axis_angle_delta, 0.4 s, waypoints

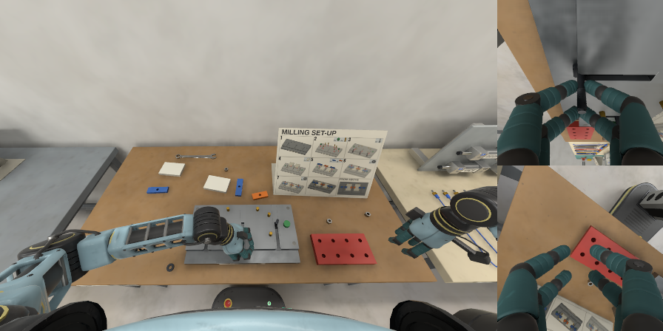R 272 -450 158, 0 0 -100, -57 82 0, 22, tips 19 -19 131, 19 19 131, -19 19 131, -19 -19 131. L 282 6 61, 0 -43 -90, 100 0 0, 5, tips 19 11 129, 19 -10 129, -19 -6 127, -19 6 127. Base. Head 0 50. Camera 129 -2 668, 65 0 -76, 0 -100 0

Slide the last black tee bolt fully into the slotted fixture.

right position: 0.0 0.0 0.0; rotation: 0.61 -0.14 0.78 0.7; gripper: 2.2; middle: 0.0 0.0 0.0; ring: 0.0 0.0 0.0
left position: 3.0 0.0 0.0; gripper: 1.8; thumb: 0.0 0.5 0.2; index: 0.0 -0.8 0.3; middle: 0.0 -0.9 0.4; ring: 0.0 0.9 0.4
base: 0.0 0.0 0.0
